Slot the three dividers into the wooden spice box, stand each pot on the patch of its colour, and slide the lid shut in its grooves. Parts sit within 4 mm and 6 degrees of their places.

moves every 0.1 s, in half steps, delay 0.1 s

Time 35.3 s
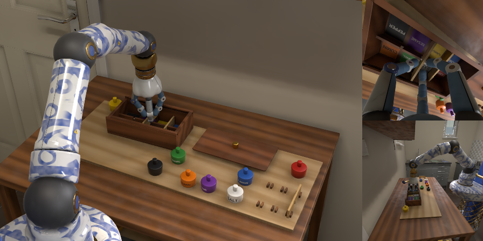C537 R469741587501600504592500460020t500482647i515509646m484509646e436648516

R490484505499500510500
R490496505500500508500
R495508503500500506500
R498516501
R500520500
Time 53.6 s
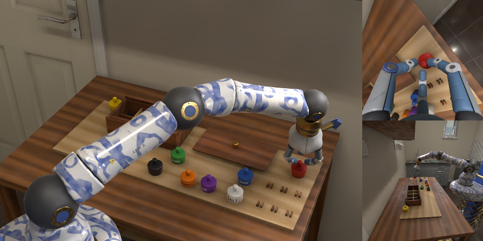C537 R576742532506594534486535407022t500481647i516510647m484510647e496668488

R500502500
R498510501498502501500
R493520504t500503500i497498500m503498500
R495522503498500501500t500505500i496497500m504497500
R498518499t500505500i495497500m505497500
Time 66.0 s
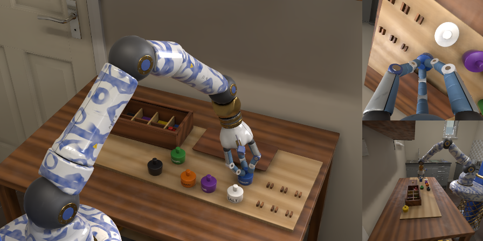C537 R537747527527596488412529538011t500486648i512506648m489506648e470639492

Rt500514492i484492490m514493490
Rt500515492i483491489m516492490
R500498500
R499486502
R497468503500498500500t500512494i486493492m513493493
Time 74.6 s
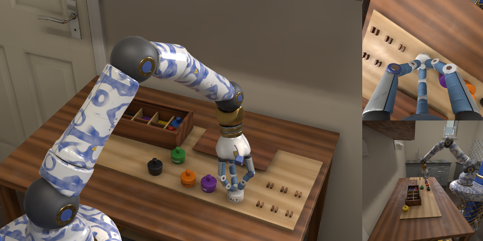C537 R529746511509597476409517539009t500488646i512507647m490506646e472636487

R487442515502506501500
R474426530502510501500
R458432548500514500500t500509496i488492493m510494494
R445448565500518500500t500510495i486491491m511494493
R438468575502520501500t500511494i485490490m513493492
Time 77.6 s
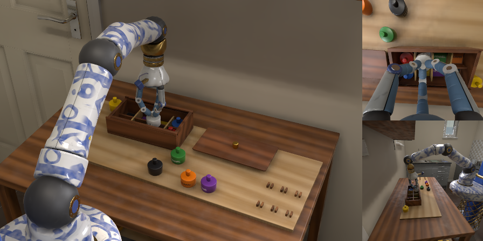C537 R473735578495598480440514579008t500488646i511507646m490506645e449652516

R499548502t499510495i487491492m510496495
R499532502t499511494i485490490m512495494
R500518500t499511494
Rt499511494
R500502500t499511494m511495494
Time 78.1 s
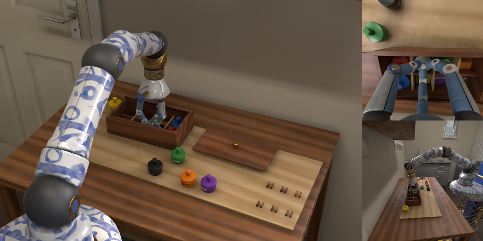C537 R472745578495598480441514579008t500489646i511507646m490506646e450656518

R500500500t499509496i487491493m509496496
Rt499508496i488492493m508497496
Rt499506497i491494495m506498497
Rt500502499i497498498m502499499
Rt500499500i500500499m499500500
Ri501500500m499501500
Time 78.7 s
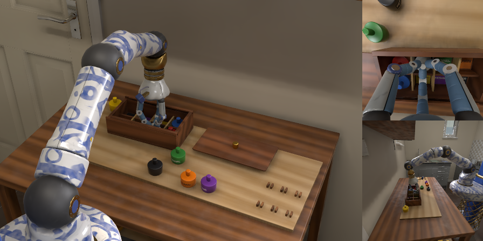C537 R472745578495598480441514579009t500488646i512508647m490506646e450656518

Rt500498500i501501500m499501500
Ri502501500m498501500
Rt500496500i503502500m497502500
hold
Rt500497500i502501500m497502500
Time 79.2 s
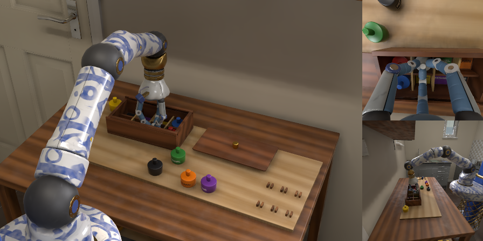C537 R472745578495598480441514579015t500485646i514509647m487508646e450656518

R500498500t500498500
R500482500m498501500
R501466496500502500500t500499500
R509452484502506499500m499500501
R522450467506510500500t500499500
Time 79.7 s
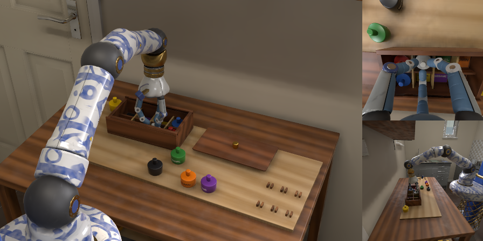C537 R472741578495598480441513580021t500482646i516510647m484509646e450655517

R537462446511520499500i501499500
R546480430515530498500
R550492423517534499500
R551498421519534499500
R552500424519532499500
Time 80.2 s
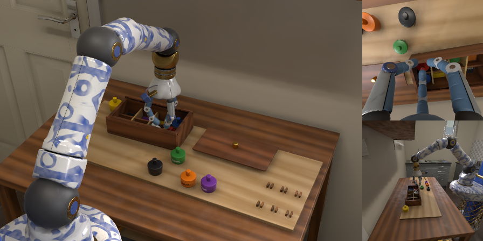C537 R482734564493599492459504591022t500481646i517509647m483509647e452637503

R550500423518532497500
R550500423518534497500
R550500423517534499500
R550502423519534499500
R550502423519532499500
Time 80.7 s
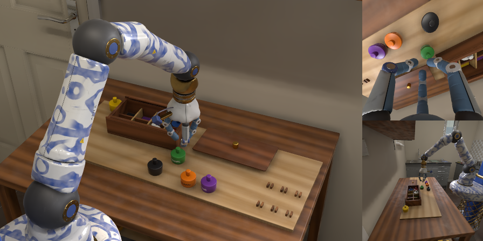C537 R496734544496599512489488599022t500481646i517509647m483509647e454626486

R551502421517532499500
R550506423515530498500
R546516432511520499500
R537526446504508499500
R522530469
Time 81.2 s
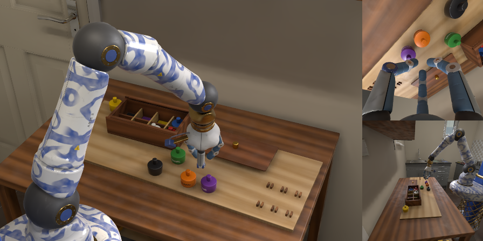C537 R509736524502596527515473595022t500481646i517509647m483509647e458621472

R508524488
R501514498
hold
hold
hold
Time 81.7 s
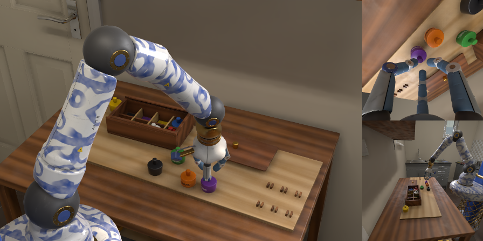C537 R512741520502596527515473595022t500481646i517509647m483509647e462623472

R501508498499500498500
R501518498t500502500i497499500m503498500
R501522498499500498500t500504500i495498500m505497500
R501522498
R500516500t500504501i495497500m505497500
R500510500t500504501i495497500m505497500
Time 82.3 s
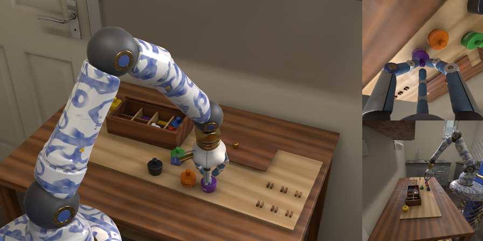C537 R512745519504596526515473595015t500484646i513508647m487507647e464624474

R500506500t500505500i495497500m505497500
Rt500503498i496497497m505498497
Rt500506496i489493493m511494493
Rt500510494i483490489m517490489
R500498500t500512494i482490488m518490488
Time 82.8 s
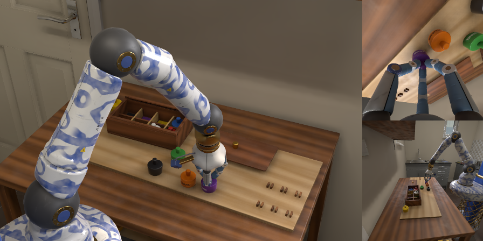C537 R512747519504596526515473595010t500487646i512507647m489506647e465625474

R499484502t500509496i485492491m515492491
R498466506t500507497i487494493m512494493
R488440517500504500500t500508496i488494493
R479424533500506500500
R464430556498508499500m513495493
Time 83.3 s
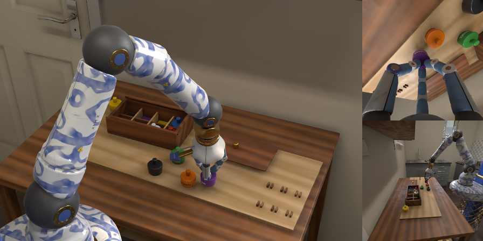C537 R512740521504596526516473595008t500487646i511506647m490505647e460622473

R455450574498508501500t500509496i486493492m515494492
R449468587498510501500t500510495i484492491m516493491
R446482590498510501500t500512494i483491489m517492489e468506538
R444488590500510500500t500510495i485492491m515493491
R443492591500508500500t500507497i488494493m513495493
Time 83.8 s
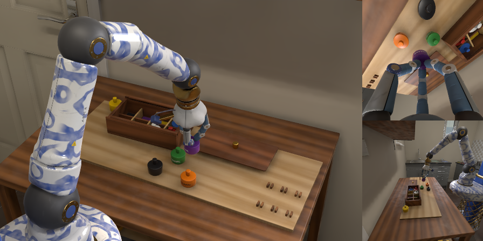C537 R500727541506597524524475594008t500487646i511506647m490505647e449620478

R444492590499508502500
R443492591499510502500
R443492591500510500500t500508496
R443492591498510499500
R443492591500510500500i486493492m514495492
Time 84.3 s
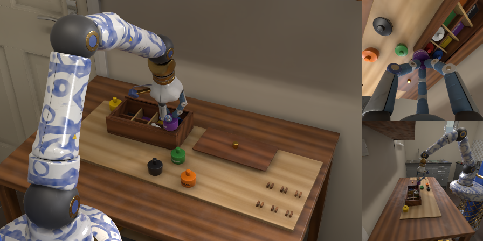C537 R484725565507597522532477592008t500487646i511506647m490505647e442625490

R446492590500508500500i487494493m513495493
R446492590500508500500t500509496i485493492m514494492
R447496586500506500500t500508496i486493492
R456504570i487494493m513495493
R468512549t500509496i485493492m515494492
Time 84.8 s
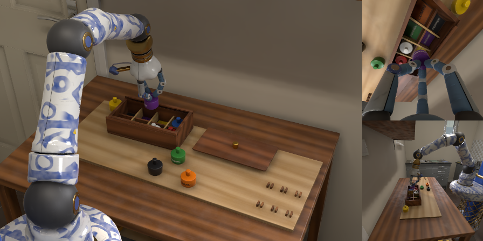C537 R469723589509598520539479589008t500487646i511506647m490505647e436635505

R484516526502500501500t500510495i484492490m516493490
R495516511t500507497i487493493m513495493
hold
hold
Ri487494493
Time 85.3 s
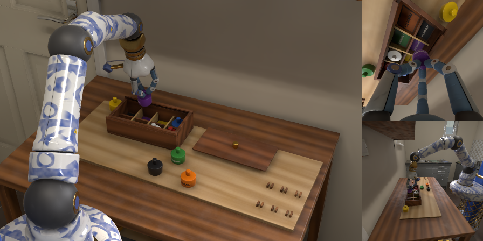C537 R465727596509598520540478589008t500487646i511506647m490505647e435641510

hold
R500502500
R500516500498500501500
R502532501497500503500
R502548501
R500560500
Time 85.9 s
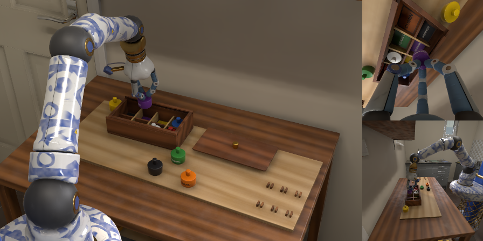C537 R465730596508598519540480589009t500487646i511506647m490505647e436642511

R498556499
R500548500
R500532500m513496493
R500520500
hold
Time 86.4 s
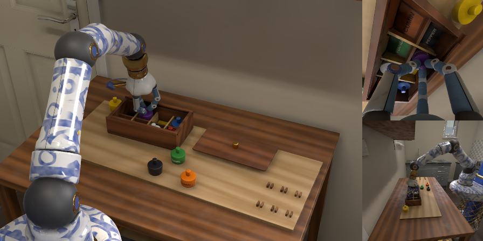C537 R465744596507598519540480590009t500487646i511506647m490505647e437647515

hold
hold
R500500500
Rt500506498i490495495m510497495
Rt500502499i496498498m504499498
Rt500499500i501500500m499500500
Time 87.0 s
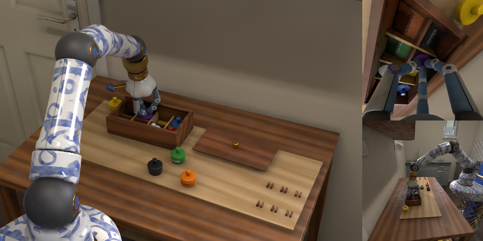C537 R465745597507598519540480589009t500487647i511507647m490506647e437647515

Rt500498500i501501500m499501500
Rt500498500i501501500m499501500
Rt500498500i502501500m498501500
Rt500497500i503502500m497502500
Rt500498500
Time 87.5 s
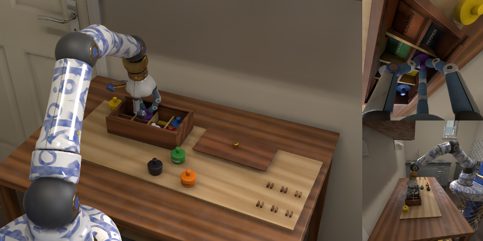C537 R465745597507598519540480589014t500485647i513508647m488507647e437647515

Rm497502500
R500496500
R500484500
R501470498498502499500t500498500
R506458487i501500499
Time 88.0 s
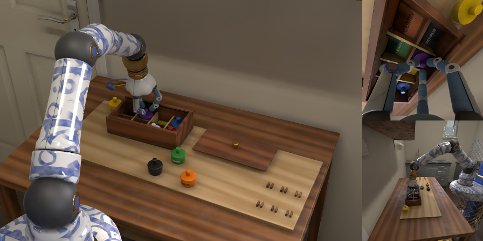C537 R465743596507598519540480589020t500483647i516509647m484509647e437647515

R512452474498506501500
R526462449494516507500e502468473
R535476427488524511500
R539490418486528512500
R542496415484530512500
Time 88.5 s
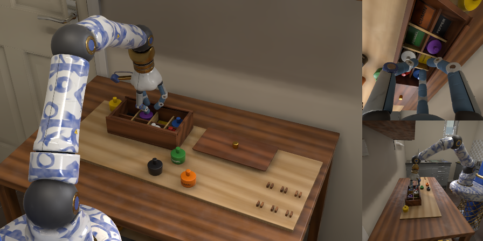C537 R471734584504599512552487584022t500481647i517509646m484509647e437639509

R542500417484530512500
R542502417484530512500
R542502417484532512500
R542502417484532512500
R540502416484530510500
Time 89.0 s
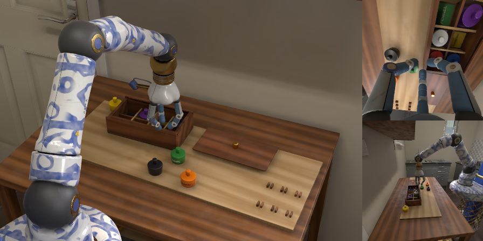C537 R482734561495600499575505566022t500481647i517509646m484509647e443634503

R542502417484530510500
R542502417484530512500
R542502417486530512500
R541506414486526511500
R539510418489520509500
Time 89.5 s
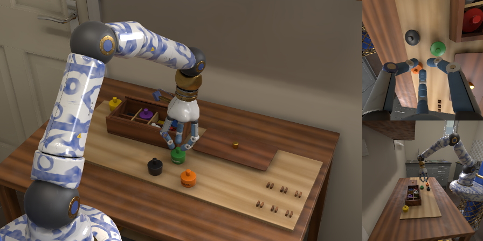C537 R493735538483598489589520542022t500481647i517509646m484509647e450633498

R532522436493512504500
R521530458
R509526478m499500499
R504518493500500500500
hold
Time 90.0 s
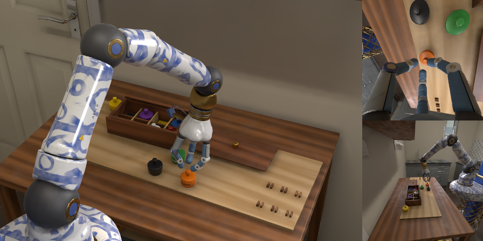C537 R498740525479597486591524534022t500481647i517509646m484509647e456633496

hold
hold
R500510500498500499500
R499518502t500503500i498499500m502499500
R499522502498500499500t500505500i496498500m504498500
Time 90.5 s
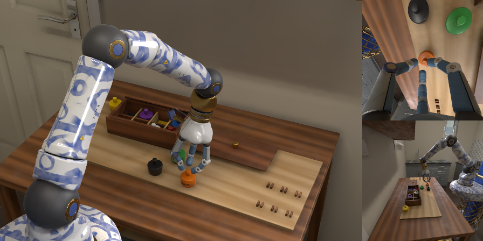C537 R499743525479597486591525534022t500481647i517509646m483509646e456634497

R500522500t500505500
R500518500t500505500i496498500m504498500
R500512500t500505500i496498500m504498500
Rt500505500i496498500m504498500
Rt500503499i498499499m502499499
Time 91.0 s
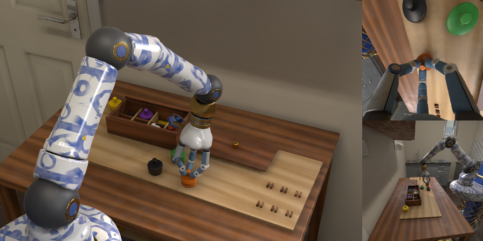C537 R499747526479597485591525534012t500487647i512507646m488507647e457637499

Rt500507496i492496496m508495495
Rt500512493i486493492m514492491
R500498500t500513492i485492490m516491490
R498484501i485492491
R496464505
R487438517501500498500
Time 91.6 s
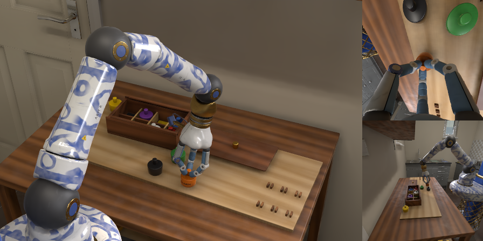C537 R498746526479597485591525534008t500489646i511506646m489507646e457636499

R471424533t500511494
R455430553501500498500
R443448571
R434470580e463504520
R431484584502500499500e465512527
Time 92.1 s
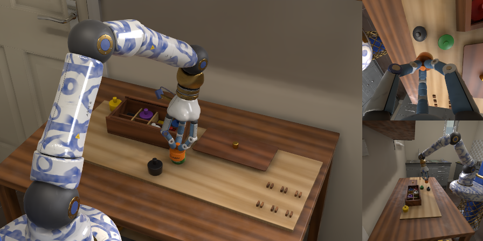C537 R489729537481597486591523534008t500489646i511506646m489507646e449631496

R430490586e469514528
R431490584
R430490586502500499500
R430492586
R430490586502500499500
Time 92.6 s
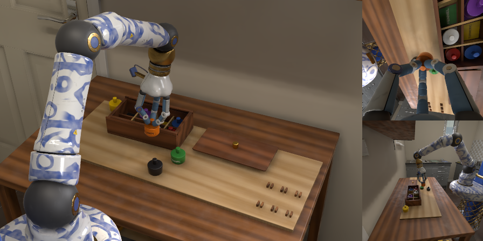C537 R471726560482598487592521534008t500489646i511506646m489507646e440635504

R430490586
R430492586502500499500
R433496582
R444504567
R460512551
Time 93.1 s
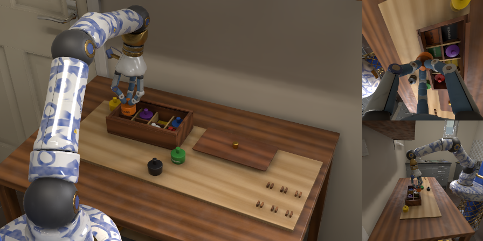C537 R452724583484598488592520535008t500489646i511506646m489507646e435647515

R479516527
R493516510
hold
R501502498
hold
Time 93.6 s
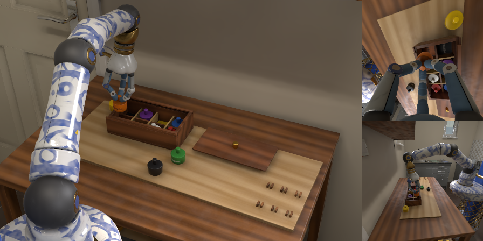C537 R446727590483598488592520535008t500489646i511506646m489507646e434654520

hold
R500516500502500499500
R501534498
R501550498
R500558500
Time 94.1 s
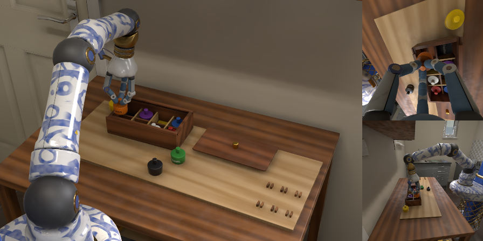C537 R446730590484598489592519535008t500489646i511506646m489507646e434653520

R500558500
R500548500
R500532500
R500520500t500511495m516490490
hold
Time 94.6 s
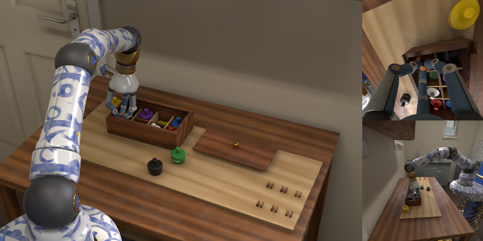C537 R446744589484598489592519535008t500489646i511506646m489507646e434658522

hold
hold
hold
R500500500t500509496i489494494m512493493
Rt500503499i496498498m504498498
Rt500499500i501500500m499500500
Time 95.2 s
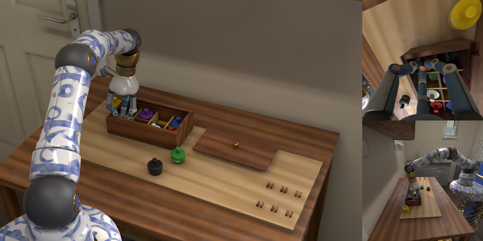C537 R446745590484598489592519535008t500489646i511506646m489506646e434658522

Rt500499500i501501500m499501500
Rt500498500i501501500m499501500
Rt500498500i502501500m498501500
Rt500497499
hold
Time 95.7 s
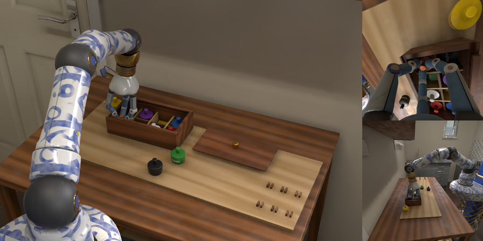C537 R446745590484598489592519535014t500486647i513508646m486508646e434658522

Rt500498500
Rt500498500
Ri501501500
Rt500499500
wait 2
R500484500
R502468499t500498500i502501500m498501500
R506452495500502500500
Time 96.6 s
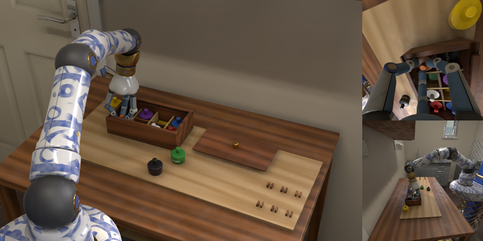C537 R446744590484598489592519535018t500483646i515509646m485508646e434658522

R514444488498504499500t500499500
R537448467496506499500
R562464448494510498500
R576482435492514498500e516466476
R577494431492514498500
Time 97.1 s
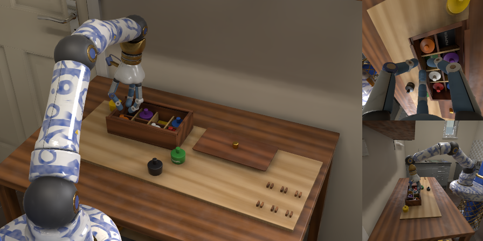C537 R454732583484598488594519530022t500481646i517510646m484509646e436649517

R577502431492514498500
R579504432492514498500
R579506432490514497500
R577506431492512498500
R577512433492512498500
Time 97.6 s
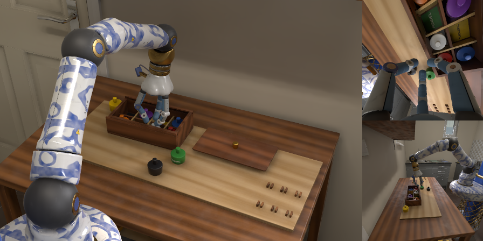C537 R475732565484597484597518516022t500481646i517510646m483509647e442643511

R573518438494510498500
R553530455
R531536472
R512532489
R503522497
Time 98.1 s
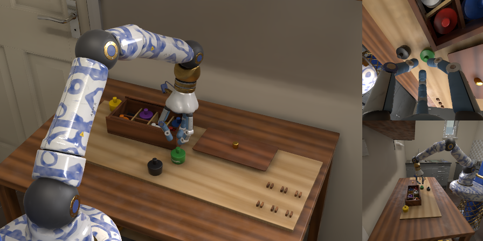C537 R491738551484597481598518509022t500481646i517510646m483509647e450643509

hold
hold
hold
hold
R500512500
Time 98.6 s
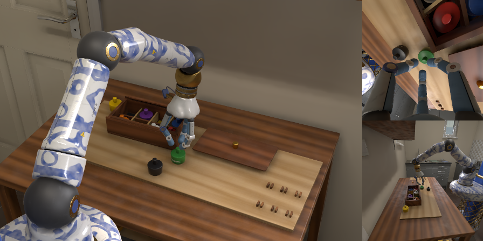C537 R491741550484597481598518509022t500481646i517510646m483509647e450644510

R498522499499500498500t500502500i498499500m502499500
R498522499t500504500i496498500m504498500
R500516500500500500500t500504500m504498500
Rt500504500i496498500m504498500
R500502500t500504500i496498500m504498500
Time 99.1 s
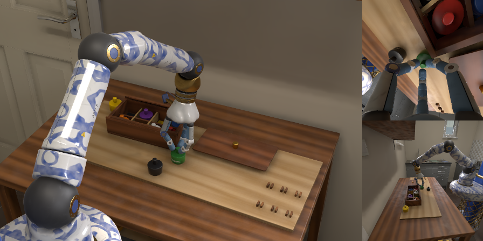C537 R491746550485597481598517509015t500485646i514508646m487508647e450646511

Rt500504500i496498500m504498500
Rt500499500i500499500m505497500
Rt500504498i495496497m506496497
Rt500509495i488493493m512493492
hold
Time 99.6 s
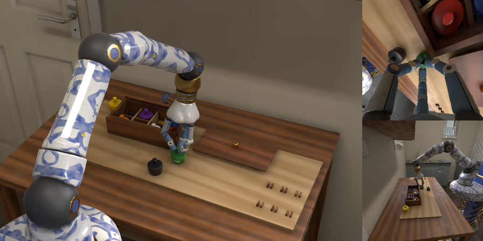C537 R491746550485597481598517509010t500486647i512507647m490506647e451646511

Rm510495493
Ri489494494
hold
Rm510494494
R500498500
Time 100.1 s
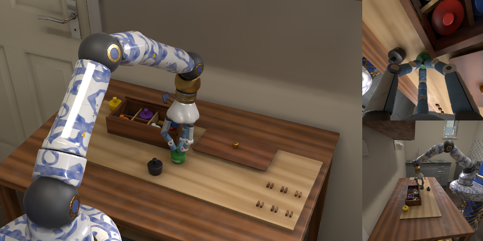C537 R491746551485597481598517509009t500488646i511507646m490506646e451646511

R500484500
R500464500
R500434500
R494410505501500498500
R479408521502500499500t500509496i489493493m511494494
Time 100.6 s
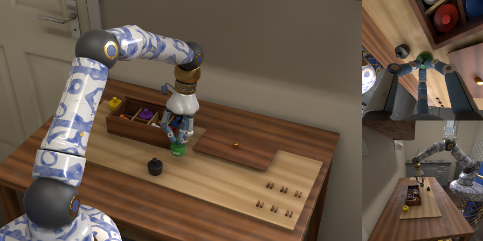C537 R491736551485597481598517509009t500488646i511507646m490506646e450643509

R459422540502500499500t500510495i487492492m512493493
R442448562t500511494i486491491m514492491
R430472573501500498500t500512494i485490491m515492491
R426486578502500499500
R424488577502500499500
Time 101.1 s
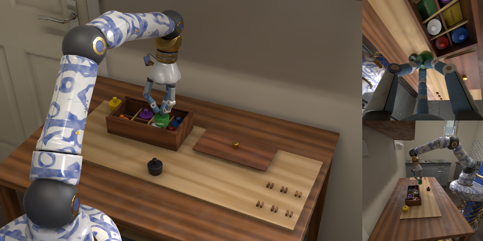C537 R477721565487598483598515509008t500488646i511507646m490506646e443640508

R424494577502500499500t500510495i488492492m512493493
R429506575502500499500t500511495i486491491m514492492
R450524554t500512494i485490490m514492491
R472540531
R488536513t500510495i488492492m512493493
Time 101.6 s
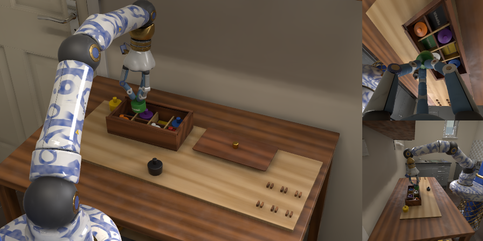C537 R460723583488598484599513509008t500488646i511506646m490506646e438650517

R497522503t500508496i490493494m510494494
R501510498
hold
hold
R500498500
R500500500502500501500
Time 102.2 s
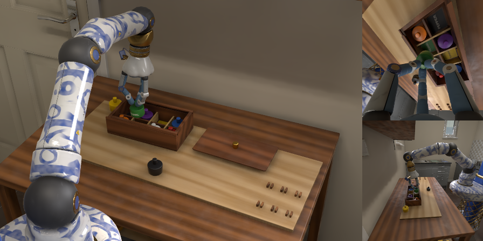C537 R460727583488598484599514509008t500488646i511506646m490506646e437652519

R501504498506500508500e499494496
R501510496509500513500
R503526497507500511500
R501544498
R500554500501500502500
